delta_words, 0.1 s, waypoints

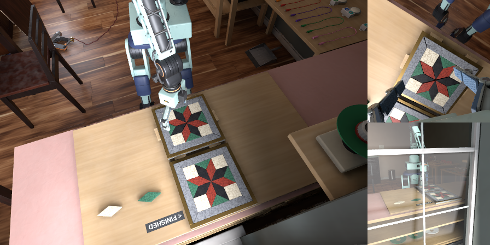R -67 778 501, 0 100 -1, 43 1 90, 138. Base. Camera 870, -4 86 51, 100 4 0

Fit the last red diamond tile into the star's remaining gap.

R right 18 up 36 away 9 tipaway 0 B500500500
